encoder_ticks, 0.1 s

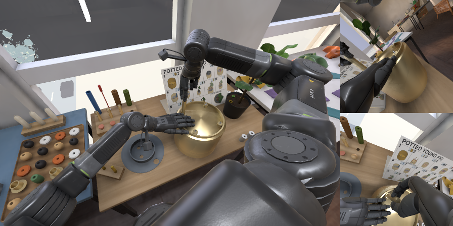R joints 65 78 -56 116 77 -96 73, 370 -374 272, -33 25 -91, 72 -55 -42, 12, tips 15 37 124, 24 60 125, 6 67 125, -10 40 59, -21 39 54. L joints 54 -10 -76 67 86 -50 -50, 323 -285 126, -8 -29 -95, 29 91 -30, 30, tips 55 -104 74, 27 -144 97, 4 -154 102, -18 -145 97, -40 -123 85. Torso joints 313. Base. Head -38 48. Camera 65 -50 681, 51 -41 -76, -62 -79 2
2790,2933,1406,3372,2919,958,2876,12,15,37,124,24,60,125,6,67,125,-10,40,59,-21,39,54,2665,1931,1179,2809,3029,1484,1482,30,55,-104,74,27,-144,97,4,-154,102,-18,-145,97,-40,-123,85,313,0,0,2048,1616,2594

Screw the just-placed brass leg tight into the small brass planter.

2788,2931,1409,3371,2919,936,2967,0,18,62,112,22,50,121,6,53,119,-10,40,58,-21,40,52,2678,1918,1160,2789,3011,1470,1510,15,46,-107,74,27,-142,98,7,-133,120,-18,-145,98,-40,-123,85,312,0,0,2048,1616,2594
